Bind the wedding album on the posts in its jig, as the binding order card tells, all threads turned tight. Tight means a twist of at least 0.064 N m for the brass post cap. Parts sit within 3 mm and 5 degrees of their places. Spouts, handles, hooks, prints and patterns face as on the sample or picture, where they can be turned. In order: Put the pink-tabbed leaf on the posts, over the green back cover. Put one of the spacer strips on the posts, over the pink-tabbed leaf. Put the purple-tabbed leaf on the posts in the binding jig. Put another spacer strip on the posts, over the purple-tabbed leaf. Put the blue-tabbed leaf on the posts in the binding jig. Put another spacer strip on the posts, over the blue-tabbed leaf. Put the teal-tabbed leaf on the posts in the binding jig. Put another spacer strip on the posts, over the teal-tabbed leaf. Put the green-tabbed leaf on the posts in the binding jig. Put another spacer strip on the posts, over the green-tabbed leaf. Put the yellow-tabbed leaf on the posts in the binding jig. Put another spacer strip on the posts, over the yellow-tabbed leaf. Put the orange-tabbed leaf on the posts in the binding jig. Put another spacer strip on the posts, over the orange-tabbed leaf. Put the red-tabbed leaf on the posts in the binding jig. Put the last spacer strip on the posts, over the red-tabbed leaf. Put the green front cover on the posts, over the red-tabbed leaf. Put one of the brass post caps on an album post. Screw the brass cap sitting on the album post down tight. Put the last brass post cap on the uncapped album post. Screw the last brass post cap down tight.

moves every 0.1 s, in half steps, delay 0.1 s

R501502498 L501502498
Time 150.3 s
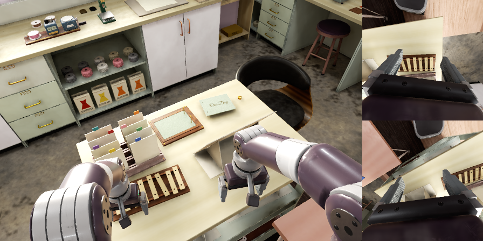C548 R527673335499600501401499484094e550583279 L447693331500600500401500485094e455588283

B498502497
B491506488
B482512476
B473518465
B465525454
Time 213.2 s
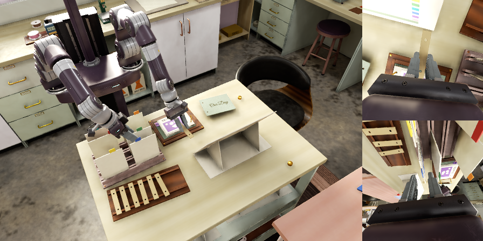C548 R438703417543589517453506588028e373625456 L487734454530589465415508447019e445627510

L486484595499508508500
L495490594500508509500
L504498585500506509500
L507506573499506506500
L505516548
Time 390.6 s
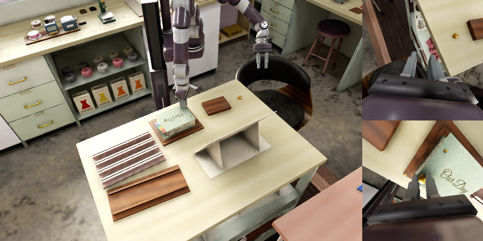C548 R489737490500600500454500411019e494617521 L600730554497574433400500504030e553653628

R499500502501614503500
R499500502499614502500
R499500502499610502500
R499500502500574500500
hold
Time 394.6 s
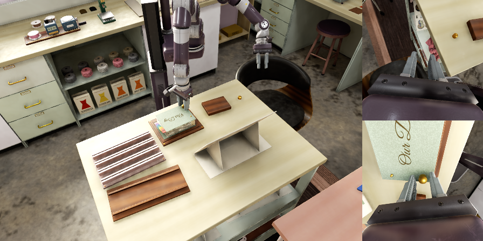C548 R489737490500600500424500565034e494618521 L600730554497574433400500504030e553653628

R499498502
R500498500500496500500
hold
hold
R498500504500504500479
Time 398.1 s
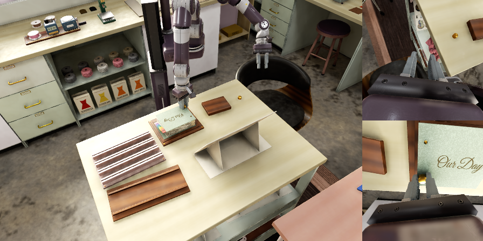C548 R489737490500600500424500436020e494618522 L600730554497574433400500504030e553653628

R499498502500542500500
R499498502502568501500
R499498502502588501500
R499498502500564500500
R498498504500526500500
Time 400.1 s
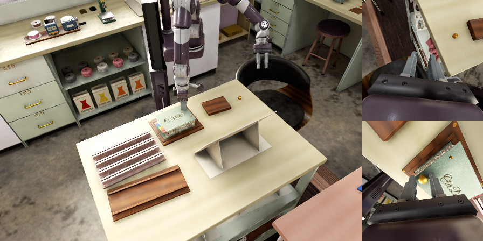C548 R489737490500600501506501400034e494618522 L600730554497574433400500504030e553653628

R499498502501386498500
R499498502501388498500
R499498502500384500500
R499500502500384500500
R499500502501384498500
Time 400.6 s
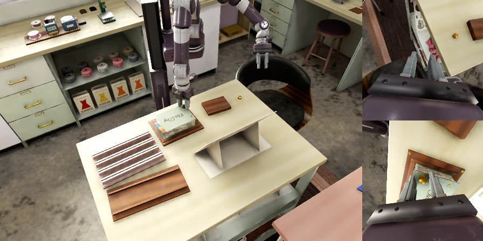C548 R489737490500600500589500454034e494618523 L600730554497574433400500504030e553653628

R497498501501386498500
R497498503499386497500
R498498504499384497500
R499498502500386500500
R499498502500384500500
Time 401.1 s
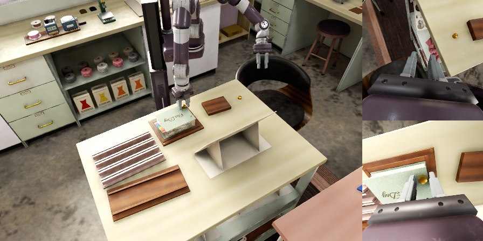C548 R489738491501600500585499553034e494619523 L600730554497574433400500504030e553653628

R499498502500386500500
R499498502499386497500
R499498502499386497500
R499498502501384498500
R499498502500384500500
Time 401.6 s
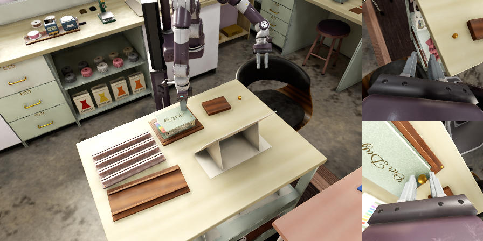C548 R489737490500600500498500600034e494619523 L600730554497574433400500504030e553653628

R499498502498386499500
R499498502499386497500
R499498502499394497500
R499498502500430500500
hold
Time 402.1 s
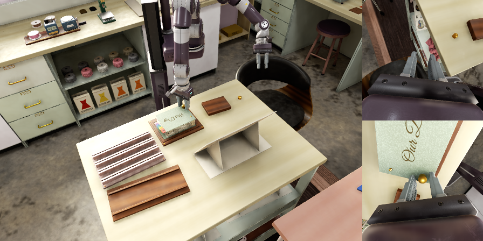C548 R489738490500600500411500545034e494619523 L600730554497574433400500504030e553653628

R499498502500496500500
hold
hold
R499498502500504500467
R499498502500514500500
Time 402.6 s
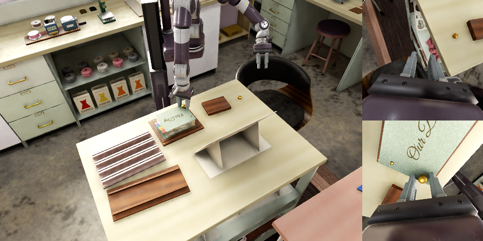C548 R489737491500600501408500540034e494619523 L600730554497574433400500504030e553653628

R499498502500552500500
R499498502499590502500
R497498501499610502500
R497498501499614502500
R499498502499614502500
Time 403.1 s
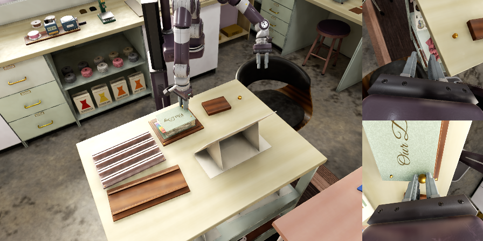C548 R489737490500600500443500582019e494619523 L600730554497574433400500504030e553653628

R499498502499614502500
R499498502500614500500
R498498504500614500500
R498498504502614501500
R498498504502614501500
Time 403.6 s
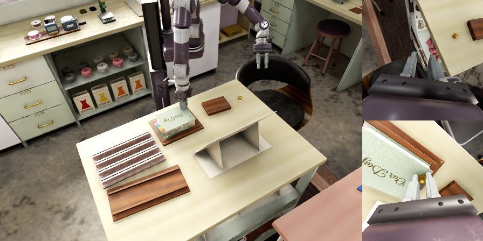C548 R489738490500600500542500591019e494619523 L600730554497574433400500504030e553653628

R499498502501614503500
R499498502501614503500
R499498502499616502500
R499498502499614502500
R499498502500614500500
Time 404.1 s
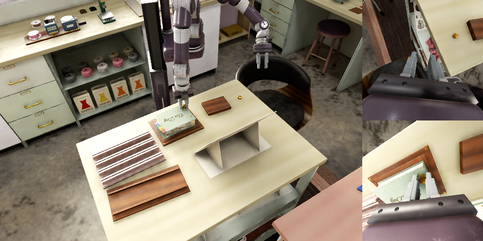C548 R489738490500600500600500500019e494619523 L600730554497574433400500504030e553653628

R499498502500616500500
R499498502501614503500
R499498502501614503500
R501498503501614503500
R501500503501610503500
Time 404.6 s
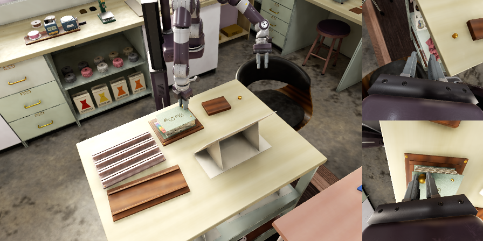C548 R489737490500600500551500414019e494619523 L600730554497574433400500504030e553653628

R501500503500584500500
R501500503500558500500
R501498503500542500500
R501498503502538501500
R501498503502538501500
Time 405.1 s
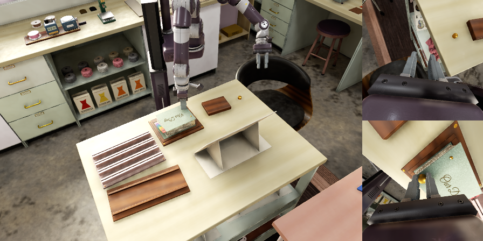C548 R489738490500600500495500400019e494619523 L600730554497574433400500504030e553653628

R501498503500542500500
R501498503500568500500
R501498503500596500500
R500498500500610500500
R500498500500614500500
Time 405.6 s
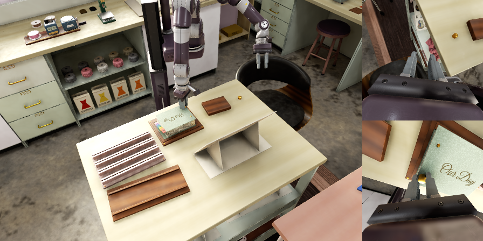C548 R489738491500600500443500418019e494619524 L600730554497574433400500504030e553653628

R500498500502614501500
R499498502502606501500
R499498502499568502500
R499498502499528502500
hold
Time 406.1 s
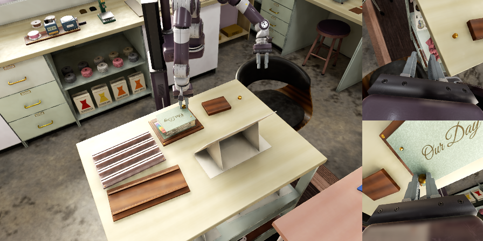C548 R489738490500600500400500493019e494619523 L600730554497574433400500504030e553653628

R499498502500500500500
hold
hold
R499498502500496500515
R499498502500486500500
R499498502500448500500
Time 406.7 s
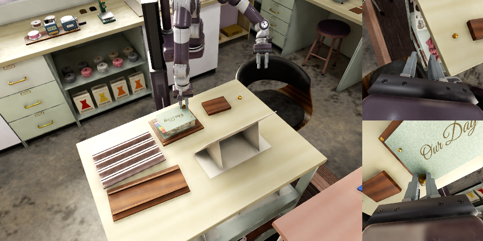C548 R489738490500600500400501494034e494619523 L600730554497574433400500504030e553653628

R499498502500410500500
R499498502498390499500
R499498502499386497500
R498498504501386498500
R498500504501386498500
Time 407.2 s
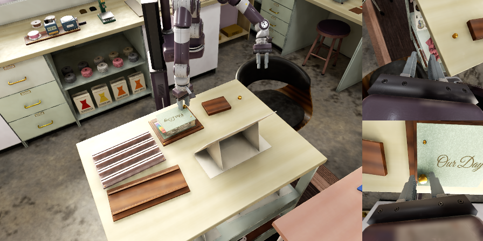C548 R489738490500600500431500428034e494619524 L600730554497574433400500504030e553653628

R499500502501386498500
R499498502499386497500
R499498502498386499500
R497498501498384499500
R499498502501386498500
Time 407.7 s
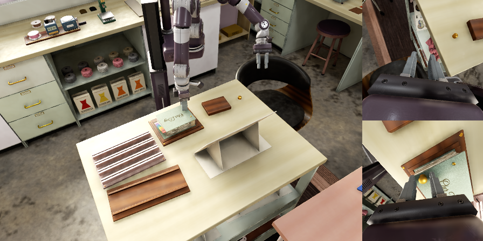C548 R489738490500600500527500404034e494619524 L600730554497574433400500504030e553653628

R499498502501386498500
R499498502500386500500
R497498501500386500500
R499498502501384498500
R499498502499384497500
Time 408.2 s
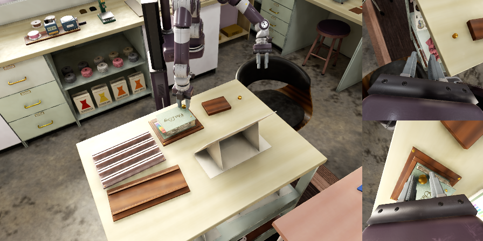C548 R489738490500600500596500473034e494619524 L600730554497574433400500504030e553653628

R499498502499386497500
R499498502500386500500
R499498502500386500500
R499498502498384499500
R497498501499386497500
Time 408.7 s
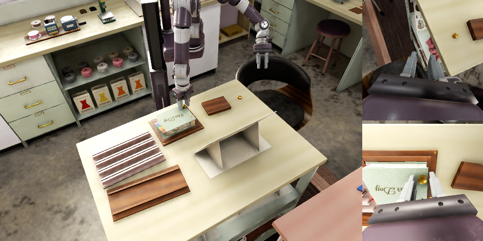C548 R489738490500600500564500577034e494619524 L600730554497574433400500504030e553653628

R499498502501388498500
R499498502500386500500
R499498502498386499500
R499498502499384497500
R498498504501386498500
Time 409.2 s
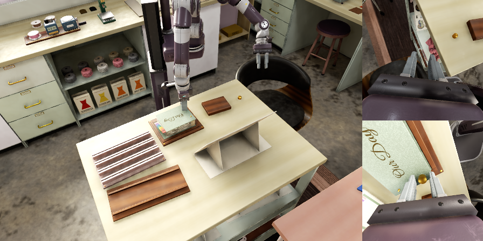C548 R489738490500600500477500597034e494619524 L600730554497574433400500504030e553653628

R498498504500386500500
R499498502498392499500
R499498502498430499500
hold
hold
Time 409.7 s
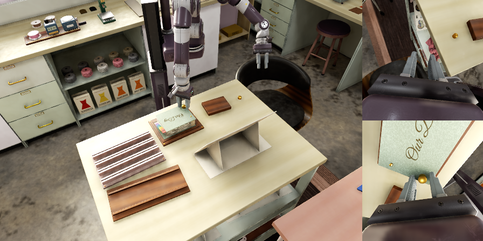C548 R489738490500600500409500541034e494619524 L600730554497574433400500504030e553653628

hold
R499498502500504500466
R499498502500516500500
R499500502500552500500
R499500502500590500500
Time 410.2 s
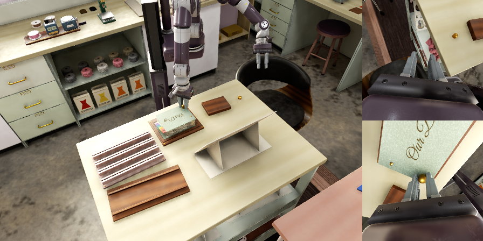C548 R489738491500600500410500544019e494619524 L600730554497574433400500504030e553653628

R499500502500610500500
R499500502502614501500
R499500502502616501500
R499500502501616503500
R499500502501616503500
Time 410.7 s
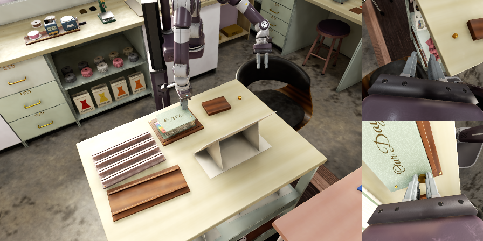C548 R489738490501600500492500600019e494620524 L600730554497574433400500504030e553653628

R498500504502614501500
R498500504500614500500
R498500504502614501500
R498500504502616501500
R498500504502616501500
